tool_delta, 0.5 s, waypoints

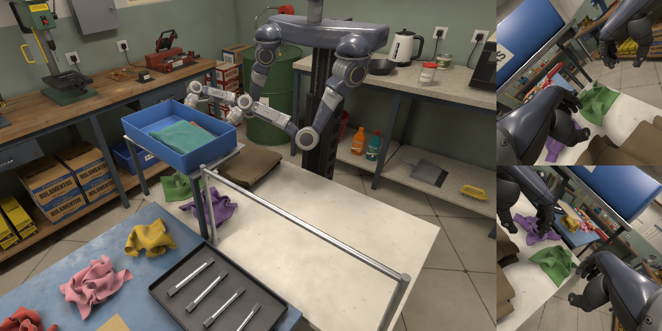R -319 692 1210, -8 96 -25, -28 -27 -92, 40, tips 15 20 125, 21 74 125, 4 74 125, -12 75 122, -27 76 109. L -184 693 1111, -23 96 -13, 85 26 46, 40, tips 15 -19 124, 21 -74 126, 4 -74 126, -13 -74 122, -28 -76 109. Base. Camera 845, -3 58 81, 100 5 0

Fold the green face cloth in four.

R492540600507501494501t500500500i500500500m500500500r500500500l500500500 L489473596493501501501t500500500i500500500m500500500r500500500l500500500 B500500500
